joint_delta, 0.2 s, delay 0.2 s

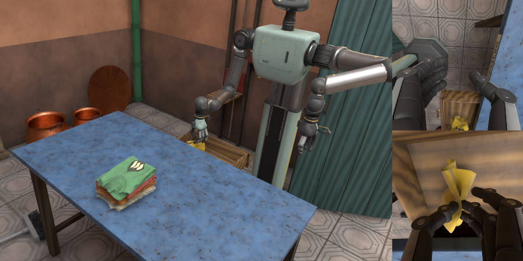R joints -4 11 -14 107 40 -101 -114, 426 -263 782, 3 -4 -100, 1 100 -4, 0, tips 0 -7 143, 23 31 147, 0 11 148, -23 7 147. L joints 113 66 -128 129 -72 -3 -31, 380 329 963, -1 1 -100, 100 -2 -1, 36, tips 0 28 145, 23 -26 146, 0 -26 147, -23 -26 146. Torso joints 806. Base. Camera 1685 686 1716, -70 -53 -48, -63 77 6

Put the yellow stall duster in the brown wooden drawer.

R506502456485499515542499t500508496i500499500m500491497r500499499 L500500500500500500500499t500500500i500500500m500500500r500500500 B500500500
